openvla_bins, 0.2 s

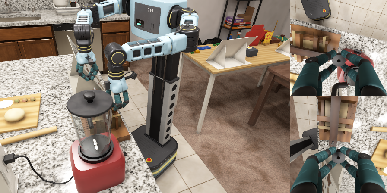R -279 -98 1020, -4 82 57, -86 25 -44, 8, tips 19 -12 130, 19 12 130, -19 11 130, -19 -12 130. L -112 34 850, -4 82 57, 58 48 -66, 8, tips 19 12 130, 19 -12 130, -19 -11 130, -19 13 130. Base. Camera 729, 5 -83 -56

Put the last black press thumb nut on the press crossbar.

135 134 132 129 109 114 0 128 128 128 128 128 128 128 128 129 128 128 128 121 129 129 130 104 112 0 128 128 128 128 128 128 128 128 128 128 128 128 128 128 128
